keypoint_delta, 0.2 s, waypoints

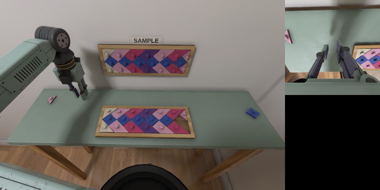R -271 438 405, 0 100 -1, 100 0 -5, 25. Base. Camera 511, 0 74 67, 100 0 0

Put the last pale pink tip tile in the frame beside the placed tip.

R445504507499499503499499503
